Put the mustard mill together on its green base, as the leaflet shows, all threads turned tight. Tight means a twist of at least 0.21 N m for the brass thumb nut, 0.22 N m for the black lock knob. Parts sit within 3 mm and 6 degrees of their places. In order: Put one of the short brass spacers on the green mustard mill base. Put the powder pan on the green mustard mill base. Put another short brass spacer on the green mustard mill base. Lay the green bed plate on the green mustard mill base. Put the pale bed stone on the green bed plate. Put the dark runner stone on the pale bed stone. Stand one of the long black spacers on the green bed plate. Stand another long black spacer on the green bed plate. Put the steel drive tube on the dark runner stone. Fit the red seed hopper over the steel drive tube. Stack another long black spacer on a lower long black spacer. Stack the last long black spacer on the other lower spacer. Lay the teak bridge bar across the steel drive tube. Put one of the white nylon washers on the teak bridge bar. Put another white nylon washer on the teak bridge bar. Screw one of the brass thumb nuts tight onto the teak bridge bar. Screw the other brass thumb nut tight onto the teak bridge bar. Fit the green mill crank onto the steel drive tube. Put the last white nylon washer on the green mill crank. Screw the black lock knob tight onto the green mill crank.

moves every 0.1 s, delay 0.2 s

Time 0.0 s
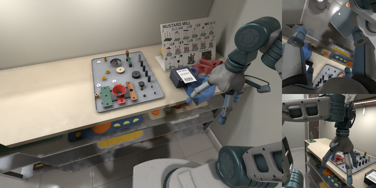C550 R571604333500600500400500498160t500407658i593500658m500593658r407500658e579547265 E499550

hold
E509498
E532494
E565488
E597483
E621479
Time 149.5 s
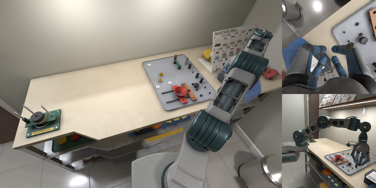C551 R638647403500600500451500587028t500477658i524500657m500524658r476500657e597578341 E497552

B541502548
R501499498 B533502540
B525501531
R501499498 B516501518
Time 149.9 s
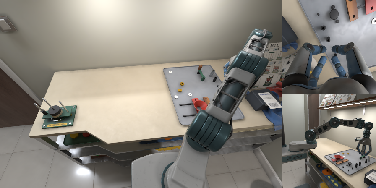C551 R638647403500600500451500587028t500477658i524500657m500524658r476500657e596578343 E497552

B507501507
hold
hold
R500500500
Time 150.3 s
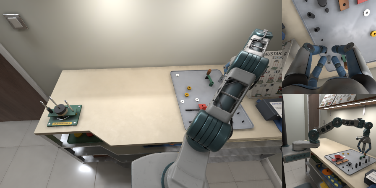C551 R639647402500600500451500587028t500477658i524500657m500524658r476500657e594578346 E497552

hold
hold
hold
hold
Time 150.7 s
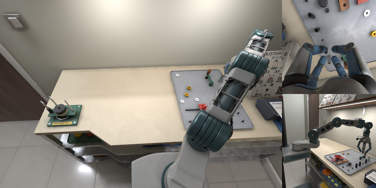C551 R639647402500600500451500587028t500477658i524500657m500524658r476500657e594578346 E497552

hold
hold
R504508505501498500500 B500500500
R508517510503495500500
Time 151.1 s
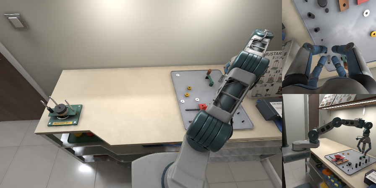C551 R639647402500600500451500587028t500477658i524500657m500524658r476500657e594578346 E497552

R512526515504491499500
R514529517505489499500
R512527517504491499500
R511522513503495499500
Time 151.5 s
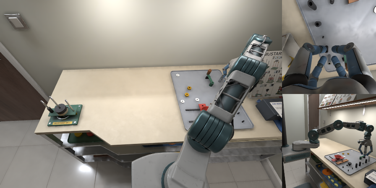C551 R642655407500600504443497582028t500477658i524500657m500524658r476500657e598584347 E497552

R505512508
hold
hold
hold
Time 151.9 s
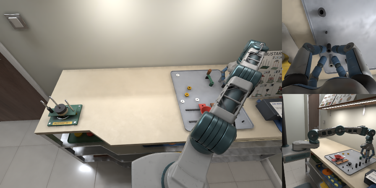C551 R646663412501600507437495578028t500477658i524500657m500524658r476500657e603596349 E497552

R501508500500504500500
R500515500500508500500
R499517501500506500500
R500514501
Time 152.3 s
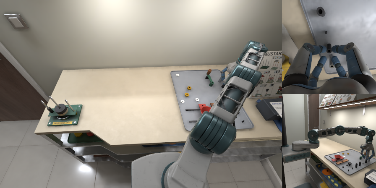C551 R646665412501600507441495580028t500477658i524500657m500524658r476500657e603596349 E497552

R501509500
hold
hold
Rt500505500i495500500m500495500r505500500
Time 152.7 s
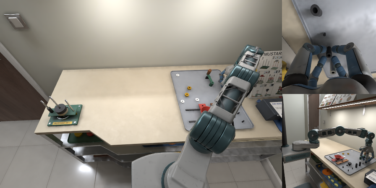C551 R646670412501600508443494582028t500477658i524500657m500524658r476500657e602597350 E497552

hold
Rt500506500i495500500m500495500r505500500
Rt500504500i495500500m500495500r505500500
Rt500503499i496500499m500496499r504500499
Rt500507496i490500495m500489495r510500495
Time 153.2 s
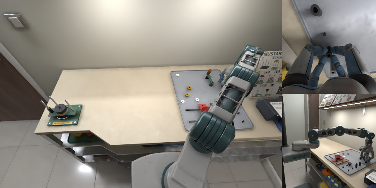C551 R646670412501600508443495582019t500482658i519500657m500519658r481500657e602597350 E497552

Rt500511494i484500491m500483491r515500491
Rr515500492
Rt500511494i484500491m500482490r516500491
Ri483500491
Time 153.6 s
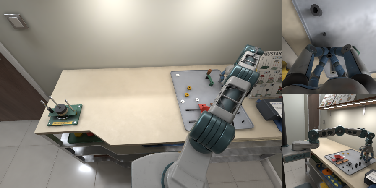C551 R646670412501600508443495582012t500485656i516500656m500516657r485500656e602597350 E497552

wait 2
Re497503502
Re494507503
Re493510503
Re495515503
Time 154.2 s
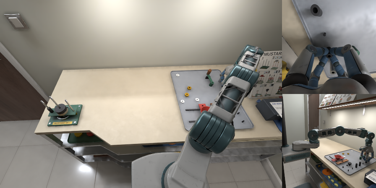C551 R646670412501600508443494582011t500485656i515500656m500516657r485500656e601598350 E497552

Re497519502
R500499500e499519500
R500490500e504505499
R499478500
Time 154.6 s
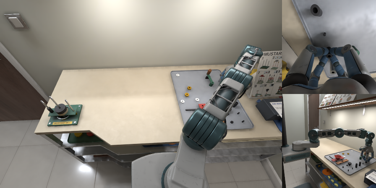C551 R646670412501600508443494582011t500485656i515500656m500516657r485500656e600604351 E497552

R495467498
R488461497e494472496
R476462495500499500500e483475497
R466467491e470477496
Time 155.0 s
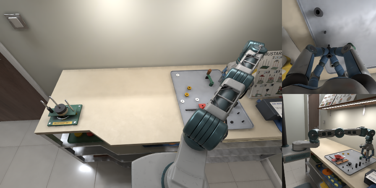C551 R645661412502600508443495582011t500485656i515500656m500516657r485500656e600601351 E497552

R455474489499499501500t500510495m500481489
R449479488499498501500
R447485488
R446488487
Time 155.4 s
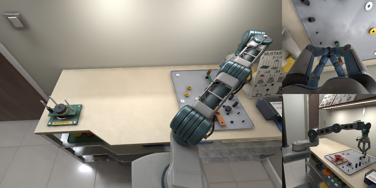C551 R632646409502600508442495582011t500485656i515500656m500516657r485500656e588590349 E497552

R445490487499499501500
R446490487499498501500
R446491487
R445491487499498500500
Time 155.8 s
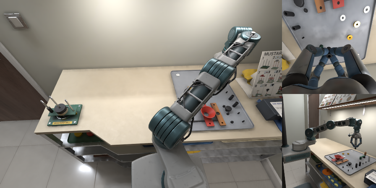C551 R609640404502600508441494581011t500485656i515500656m500515657r485500656e568585344 E497552

R445491487
R446490488498498501500
R446490488
R446491488499499501500
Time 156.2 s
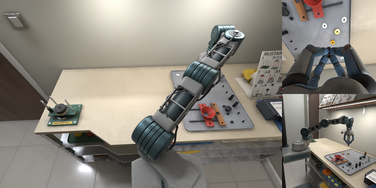C551 R586636398502600508439495579011t500485656i515500656m500515657r485500656e550582336 E497552

R445491487499498500500
R446491487499498500500
R446492488499498501500
R446492488499498501500
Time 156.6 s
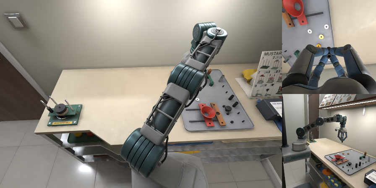C551 R563632393501600507437495578011t500485656i515500656m500515657r485500656e535578327 E497552

R446492488
R446493487499498500500
R446494487
R446495488499498501500
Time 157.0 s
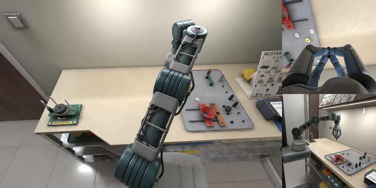C551 R539628388501600507435495576011t500485656i515500656m500515657r485500656e522575318 E497552

R446496488499498501500
R446496488499498500500
R446496488
R446497488500498500500
